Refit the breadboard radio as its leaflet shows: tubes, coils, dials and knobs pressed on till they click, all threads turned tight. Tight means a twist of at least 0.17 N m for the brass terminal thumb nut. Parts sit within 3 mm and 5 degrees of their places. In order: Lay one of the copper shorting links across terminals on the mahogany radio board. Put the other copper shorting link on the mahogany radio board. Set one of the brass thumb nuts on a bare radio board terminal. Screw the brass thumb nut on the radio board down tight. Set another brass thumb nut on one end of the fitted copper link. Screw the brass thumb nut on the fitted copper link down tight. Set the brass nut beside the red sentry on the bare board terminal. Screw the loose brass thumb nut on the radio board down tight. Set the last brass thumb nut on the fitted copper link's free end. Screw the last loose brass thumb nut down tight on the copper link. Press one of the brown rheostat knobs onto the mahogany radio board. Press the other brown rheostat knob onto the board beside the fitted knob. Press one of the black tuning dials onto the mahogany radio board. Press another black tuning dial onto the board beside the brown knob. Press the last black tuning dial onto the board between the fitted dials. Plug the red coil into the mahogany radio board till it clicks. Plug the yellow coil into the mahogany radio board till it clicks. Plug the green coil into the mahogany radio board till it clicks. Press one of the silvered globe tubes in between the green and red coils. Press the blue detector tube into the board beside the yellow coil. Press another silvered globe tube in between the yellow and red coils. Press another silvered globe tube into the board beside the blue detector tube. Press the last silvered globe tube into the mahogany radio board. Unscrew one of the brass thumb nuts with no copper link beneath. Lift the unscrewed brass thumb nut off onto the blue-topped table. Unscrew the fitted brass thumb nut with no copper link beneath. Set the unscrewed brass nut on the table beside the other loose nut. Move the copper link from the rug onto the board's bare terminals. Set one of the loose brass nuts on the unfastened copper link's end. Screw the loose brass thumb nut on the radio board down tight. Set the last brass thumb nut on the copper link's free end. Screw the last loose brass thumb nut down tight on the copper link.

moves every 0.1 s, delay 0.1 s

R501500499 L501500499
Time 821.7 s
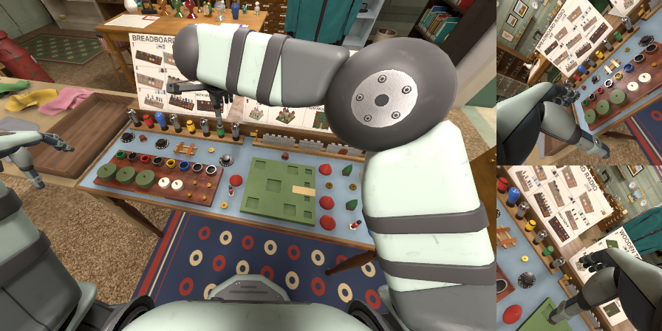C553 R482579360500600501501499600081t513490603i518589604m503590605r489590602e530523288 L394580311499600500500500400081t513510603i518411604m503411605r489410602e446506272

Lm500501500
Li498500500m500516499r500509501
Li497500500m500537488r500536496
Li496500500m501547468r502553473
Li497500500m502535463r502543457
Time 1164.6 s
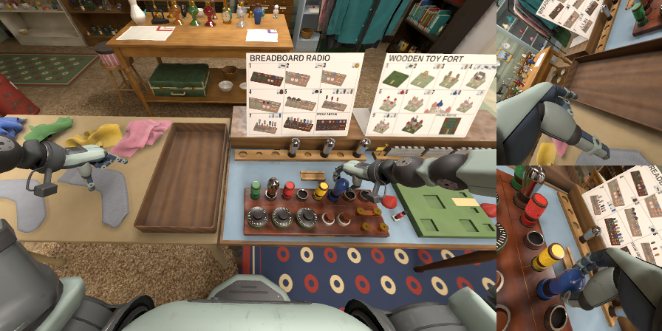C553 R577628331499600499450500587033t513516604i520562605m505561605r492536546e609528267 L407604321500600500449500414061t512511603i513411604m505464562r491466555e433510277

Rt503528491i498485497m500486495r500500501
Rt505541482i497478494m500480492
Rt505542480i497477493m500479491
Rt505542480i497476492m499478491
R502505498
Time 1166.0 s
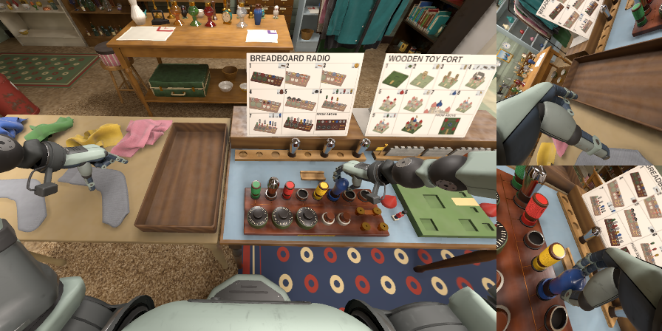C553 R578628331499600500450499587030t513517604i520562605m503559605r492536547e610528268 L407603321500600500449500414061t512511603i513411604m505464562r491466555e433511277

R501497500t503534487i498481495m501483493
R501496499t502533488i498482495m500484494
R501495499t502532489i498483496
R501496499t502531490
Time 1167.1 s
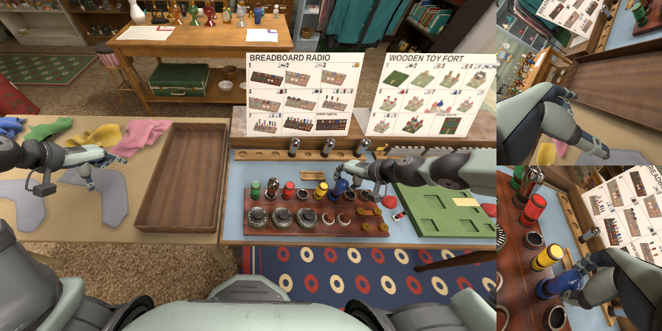C553 R577627331498600500450499587034t513515605i520562606m505560606r492536546e609527266 L407603321500600500449500414061t512511603i513411604m505464562r491466555e433510277

R502491499t500500499i500502500m500501500
R501480500t500497500i500504500m500503500
R496473507500497500500t500494500i500506500m500506500r500499503
R490473516500494500500t500493500i500508500m500509500r500499504
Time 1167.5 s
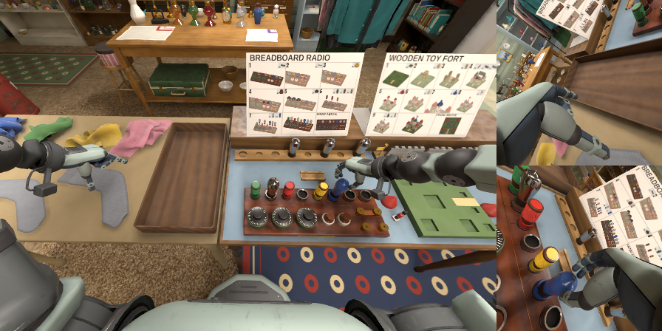C553 R577623331499600500450500587036t514515604i520564606m505562606r492536546e608525264 L407603321500600500449500414061t512511603i513411604m505464562r491466555e433510276

R484482529500491500500t499494499i500507499m500508499r500500505
R479491539500488500500t499496500i500504499r500499505
R476498543500487500500t499499500i500500499m500502499r500499504
R474500544501487500500i500499500r500499503
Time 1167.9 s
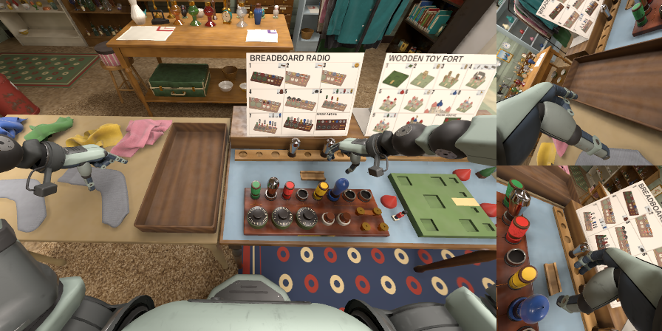C553 R571614343499600499440500580052t513507604i520572605m505571605r492535552e601522271 L407603321500600500449500414061t512511603i513411604m505464562r491466555e433510277

R474501543501488501500
R475502543501488501500r500500501
R476504543501488501500r500500501
R476506543501487500500
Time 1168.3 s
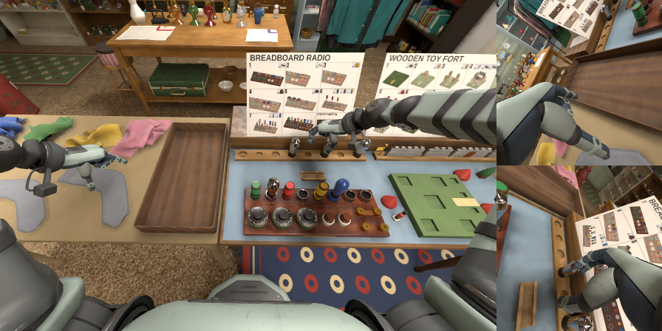C553 R560614361499600500426500567051t513507604i520572605m505572605r492534555e592529287 L407603321500600500449500414061t512511603i513411604m505464562r491466555e433510276

R478506539501489500500
R481507533501491500500
R488510522501494501500
R494512512501496501500
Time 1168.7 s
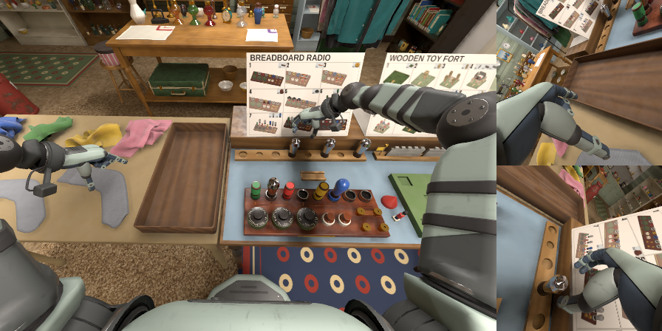C553 R551616378499600500416500554051t512507604i520571605m505572605r492534555e582543300 L407603321500600500449500414061t512511603i513411604m505464562r491466555e433510276

R499509504
hold
hold
hold
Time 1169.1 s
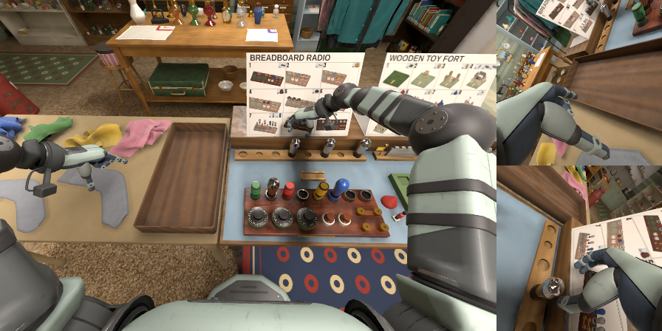C553 R549620382499600500414499551051t512507604i520571605m505572605r492534555e580549303 L407603321499600500449500414061t512511603i513411604m505464562r491466555e433510276

R502507499
R503513499
R502519499
R501520500501500500500
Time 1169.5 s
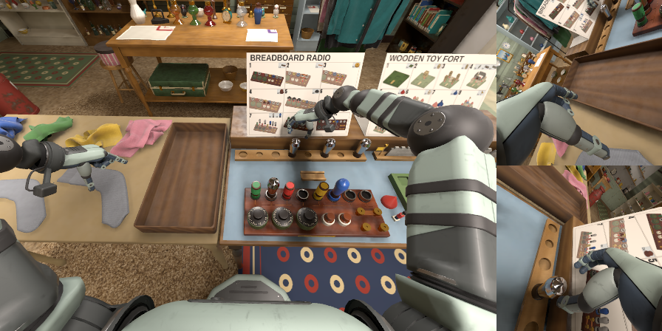C553 R549622381499600500414499552051t512507604i520571605m505572605r492534555e580550304 L407603321500600500449500414061t512511603i513411604m505464562r491466555e433510276

R501522499
R501521499
R501516499
R501511499
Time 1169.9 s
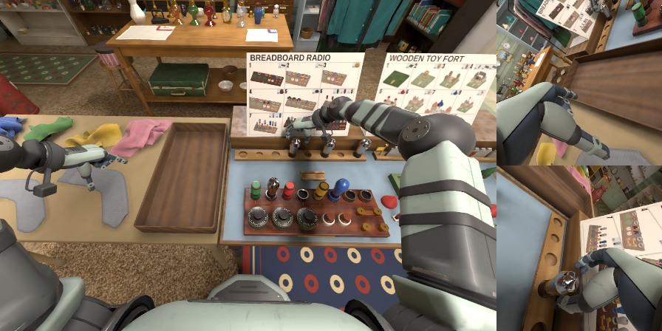C553 R549631382499600501414499552051t512507604i520571605m505572605r492534555e580555305 L407603321500600500449500414061t512511603i513411604m505464562r491466555e433510276

hold
hold
hold
hold
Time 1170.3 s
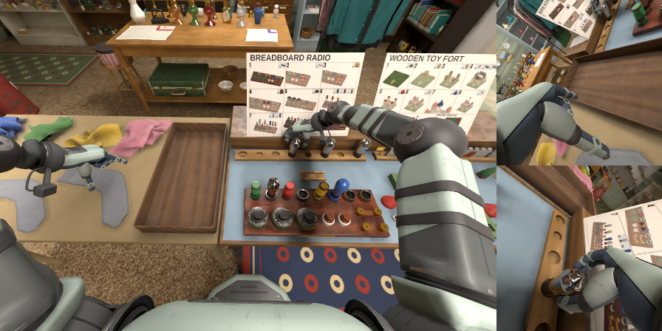C553 R549634382499600501414498552051t512507604i520571605m505572605r492534555e580557306 L407603321500600500449500414061t512511603i513411604m505464562r491466555e433510276

R501501499t500502500i500498500m500498500
R501502499500501500500t500505500i500495500m500495500
Rt500509500i500491500m500492500
Rt500511500i500490500m500490500
Rt500511500i500489500m500489500
Rt500498500i500499500m500489500
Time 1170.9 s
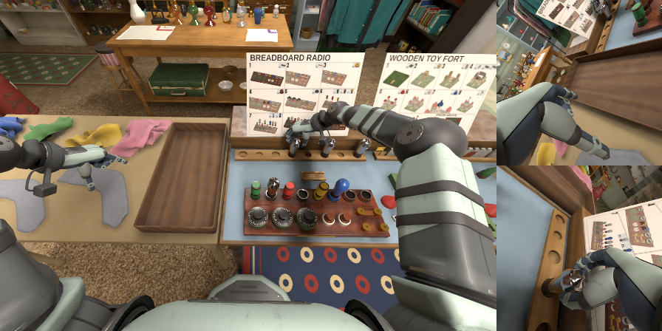C553 R549634382499600501415499552035t512515605i520563606m505563605r492534555e580557306 L407603321500600500449500414061t512511603i513411604m505464562r491466555e433510276

Rt501505499i499498499m500500499
R501501499t501514497i499496499m500499498r500500498
hold
R501499499t501512498i499494499m500497499r500500497
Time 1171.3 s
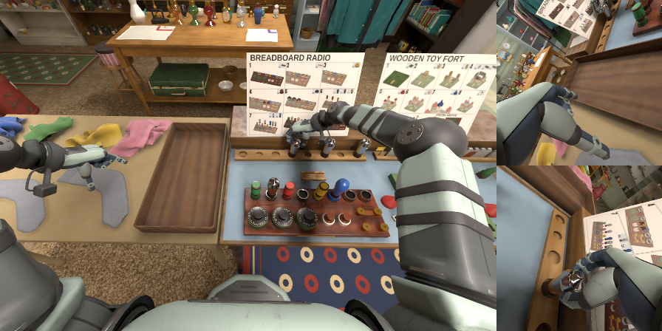C553 R549634382499600501415499552034t513515605i520562605m505562605r492534555e580557306 L407603321500600500449500414061t512511603i513411604m505464562r491466555e433510276

R501489499t501512498i499491499m500494499
R501478497t501512498r500500498
R501470487500505500500t501513498r500500498
R502468475500510500500r500500498
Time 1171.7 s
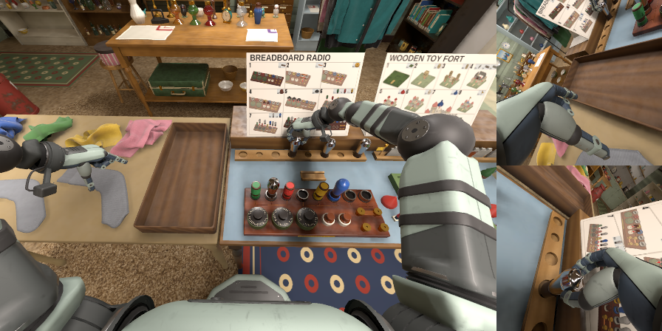C553 R549629381499600501415498552033t512516604i520562606m505561605r492534552e580554305 L407603321500600500449500414061t512511603i513411604m505464562r491466555e433510276

R502473461500513500500t501515497i499491498m500494498r500500498e512448472
R503482451500514500500t501517496i499490498m500493498r500500498
R503490447500514500500t502518496r500501498
R503496445499514500500r500501498
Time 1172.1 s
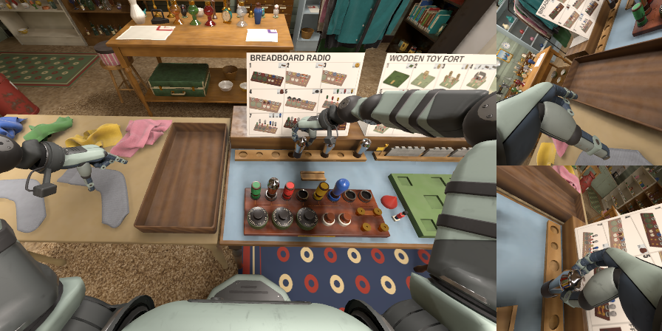C553 R549618367499600502425498566032t512516604i521562606m505561605r492534550e587534293 L407603321500600500449500414061t512511603i513411604m505464562r491466555e433510276

R502500445499513500500
R502502446499513500500r500501499
R502503450499513500500
R502505457499511500500
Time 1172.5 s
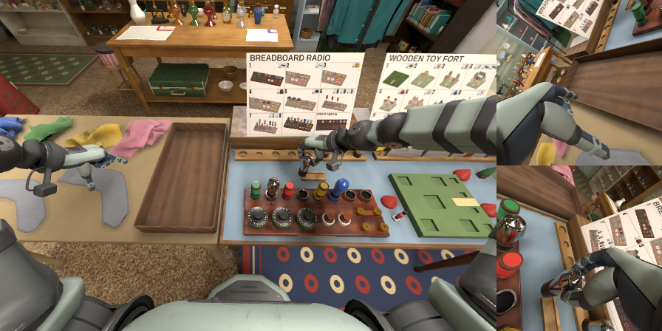C553 R550617344499600501440498580032t512517604i521562606m505561605r492535548e592522280 L407603321500600500449500414061t512511603i513411604m505464562r491466555e433510276

R502510470499508500500
R502514483500504500500
R501511492500502500500
hold
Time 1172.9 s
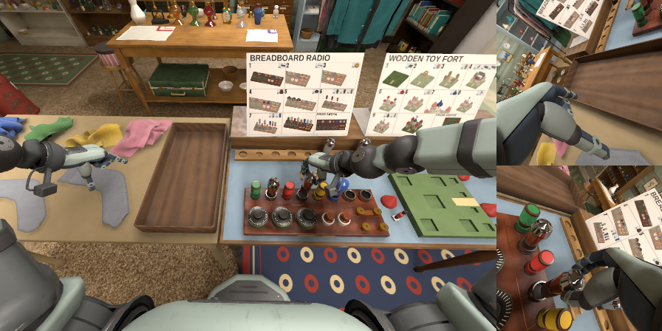C553 R550621331499600501450498587032t512517604i521562606m505561605r492536547e594520275 L407603321500600500449500414061t512511603i513411604m505464562r491466555e433510277

hold
hold
R502504500498500502500
R503508501497500504500
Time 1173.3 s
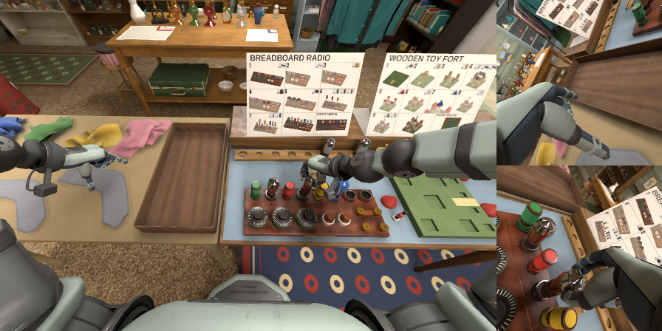C553 R550622331499600501451499587032t512517604i521562606m505561605r492536547e594520275 L407603321500600500449500414061t512511603i513411604m505464562r491466555e433510277

R503509500
R502508499
R501507499
R501507499
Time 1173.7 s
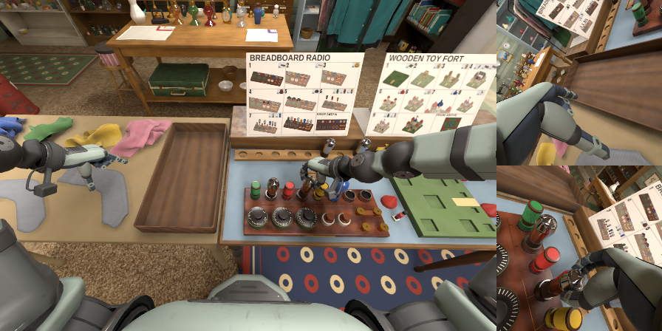C553 R550625331495600498451499587032t512517604i521562606m505561605r492536547e596523277 L407603321499600500449500414061t512511603i513411604m505464562r491466555e433510276

R501507499
R502506499
hold
hold
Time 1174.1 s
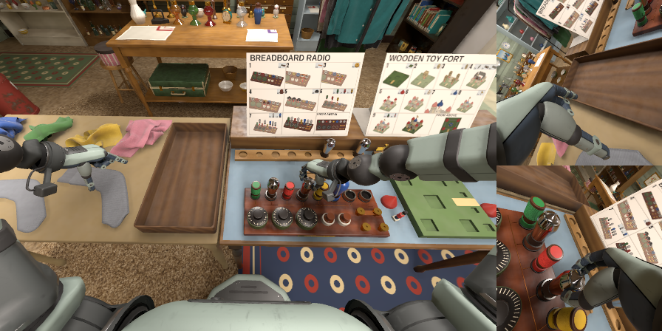C553 R550627331496600498451499587032t512517604i521562606m505561605r492536547e596524279 L407603321500600500449500414061t512511603i513411604m505464562r491466555e433510276

R501501499
hold
Rt504522494i498487497m500491497
Rt505535487i497481494m499484494
Rt506542481i497476492m499480492
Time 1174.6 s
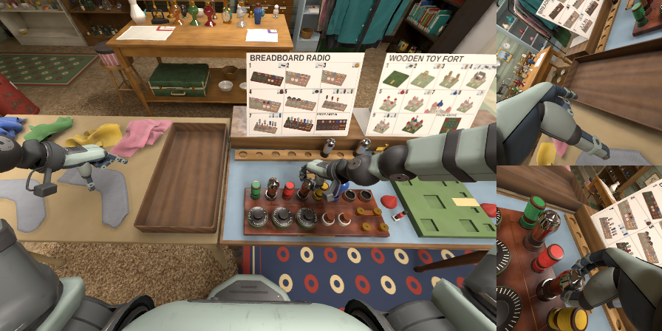C553 R550627331496600498451499587032t513517604i521562606m505561605r492536547e596524279 L407603321500600500449500414061t512511603i513411604m505464562r491466555e433510277

Rt506542480
Rt506543479i496475491m500480492
R502504498
R502507497
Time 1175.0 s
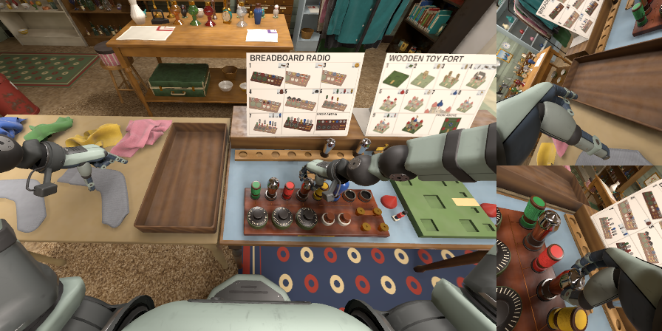C553 R550627331496600498451499587030t513518604i521561606m504560605r492536547e596524279 L407603321500600500449500414061t512511603i513411604m505464562r491466555e433510277

R503510497
R503513497e499507508
R504513497e499507508
Re496504507
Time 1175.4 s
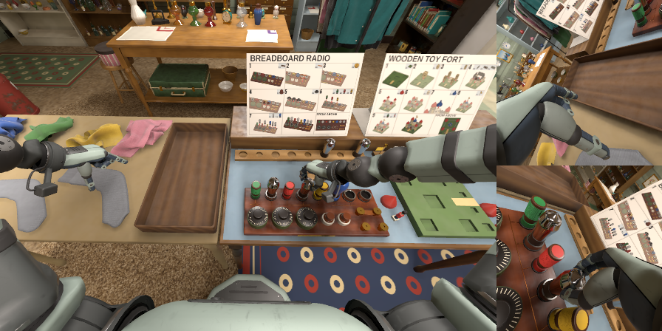C553 R550628331495600500451498587030t514517605i518562605m503559605r492536547e597526280 L407603321500600500449500414061t512511603i513411604m505464562r491466555e433510277

hold
hold
hold
hold
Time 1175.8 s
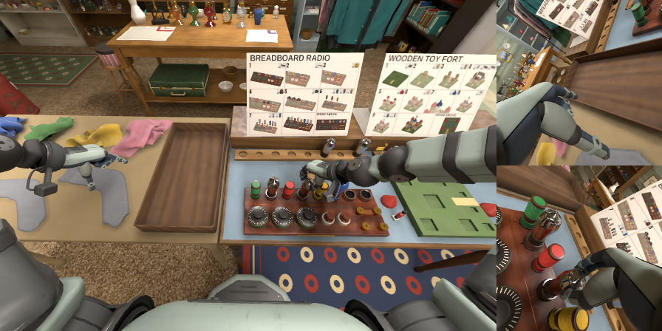C553 R550628332495600500451498587030t514517605i518562605m503559605r492536547e598526280 L407603321500600500449500414061t512511603i513411604m505464562r491466555e433510277

R502505498t503540482i500477493m501482493
R502498499t503537485i500479494m501483494
R502496500t502535486i500480494m502484494
R501495499t502533487i498481495m502485494
R501495499t501532488m501486494
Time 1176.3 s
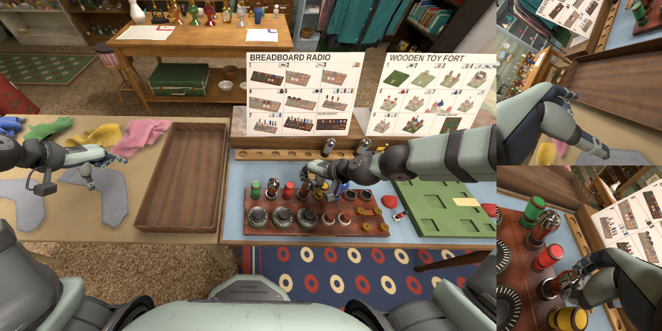C553 R550627331496600498451500587030t515518605i520561606m504559605r492536547e597525278 L407603321500600500449500414061t512511603i513411604m505464562r491466555e433510276

Ri497482495
Rt501531489
Rt502530489i498482495m500486494
Rt501523493i499487497m500489496
R501497499t500508499i500495499m500496499
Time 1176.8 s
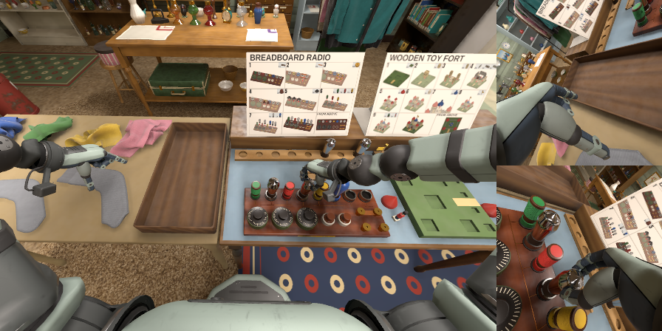C553 R550627330496600498451500587030t515518605i520562606m504560605r492536547e597524278 L407603321500600500449500414061t512511603i513411604m505464562r491466555e433510276

R501498499t500499500i500501500m500501500
hold
R501499499i499502500m500502500
R502491499t500499500
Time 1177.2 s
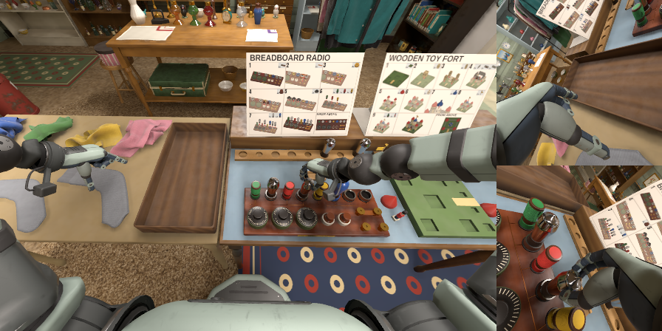C553 R550626331495600499451499587033t514516605i520562606m504561605r492536547e597524278 L407603321500600500449500414061t512511603i513411604m505464562r491466555e433510277

R503480501500502500500t500497500i500504500m500503500
R508477508500511500500t500493500i500506500m500506500r500499502
R515481518500522499500t499492500i500508500m501509500r500499504
R523488531500533499500t499493500i500507500m501509500r500498505
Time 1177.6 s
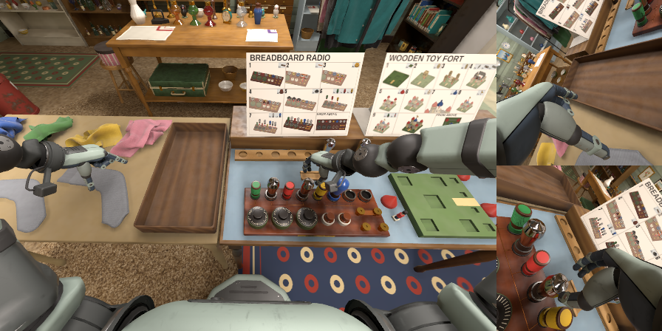C553 R552618334495600499460499592042t514512605i520567606m504565605r492535548e595520274 L407603321500600500449500414061t512511603i513411604m505464562r491466555e433510277

R527495539500541499500t499497500i500504500m501505500r500499505
R529499542500545499500t499499500i500500499m500501500r500500504
R529500542501545499500r500500503
R528500542501545499500i500499500
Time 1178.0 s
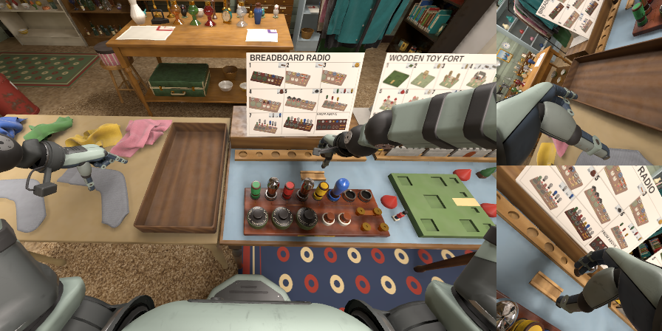C553 R563616350496600500518501598052t513507605i520572605m505571605r492534554e583516280 L407603321500600500449500414061t512511603i513411604m505464562r491466555e433510276

R529501542500545498500
R529502543499545498500
R528503541499544499500
R525504535500538499500e461546534
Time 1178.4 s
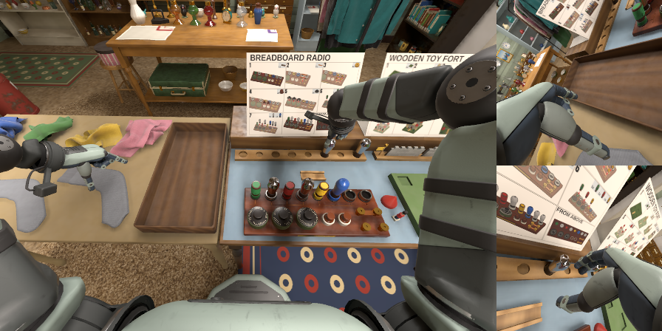C553 R575616369498600500574501567051t513507605i520571606m505571606r492534555e567525294 L407603321499600500449500414061t512511603i513411604m505464562r491466555e433510276

R522504528500532499500e461550528
R515506521500524499500e468550521
R508510514500515500500
R505510507501508500500
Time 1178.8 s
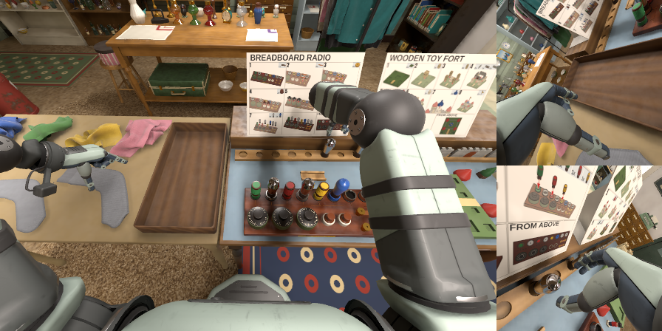C553 R584618380499600500596501529051t513507605i520571606m505571606r492534555e554545306 L407603321500600500449500414061t512511603i513411604m505464562r491466555e434510276

hold
hold
R501500498
hold
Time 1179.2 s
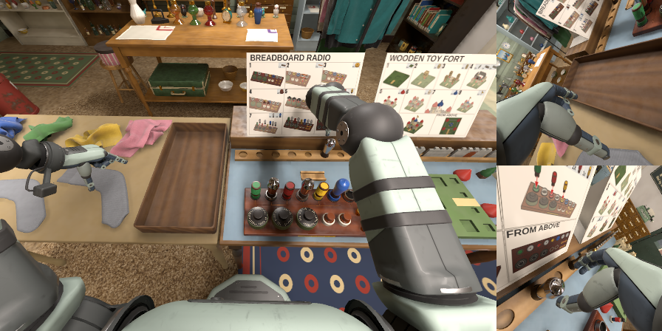C553 R584620381500600500597500525051t513507605i520571606m505571606r492534555e552552308 L407603321500600500449500414061t512511603i513411604m505464562r491466555e434510276

hold
hold
R502501498
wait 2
R501502498
R502508497
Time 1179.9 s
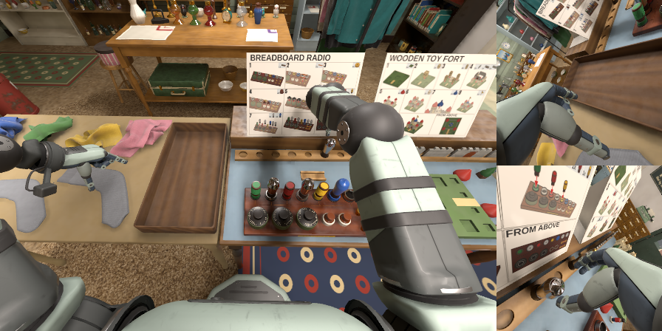C553 R584620381500600500597500525051t513507605i520571606m505571606r492534555e553552308 L407603321500600500449500414061t512511603i513411604m505464562r491466555e433510276

R502515496
R501519497
R501521498
R501522498
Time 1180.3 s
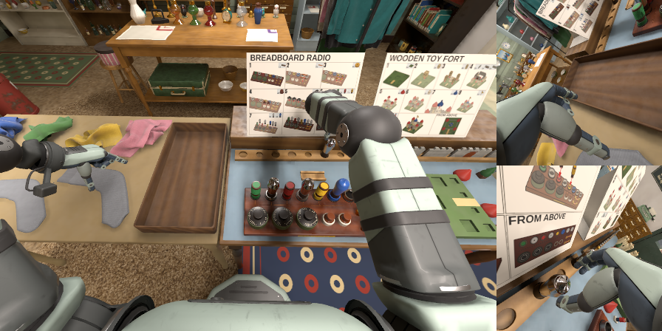C553 R585626381500600500597500525051t513507605i520571606m505571606r492534555e553554309 L407603321500600500449500414061t512511603i513411604m505464562r491466555e433510276

R501521498500501500500
R501517499
R501512499
hold
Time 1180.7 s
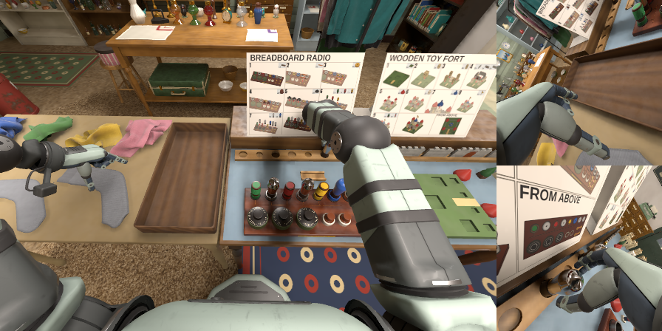C553 R585634381500600500597500524051t513507605i520571606m505571606r492534555e553559310 L407603321500600500449500414061t512511603i513411604m505464562r491466555e433510276

hold
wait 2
Rt500501500i500499500m500498500
R501501498500501500500t500504500i500495500m500495500
Rt500508500i500492500m500491500
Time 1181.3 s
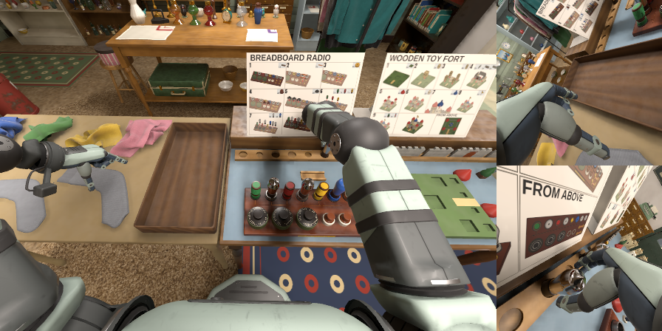C553 R585634381500600500597500524050t513507605i520571606m505570606r492534555e553560310 L407603321500600500449500414061t512511603i513411604m505464562r491466555e433510276

Rt500510500i500490500m500490500
R501500499t500511500i500489500m500489500
Rt499504500i500494500m500494500
Rt500504499i500498499m500499499
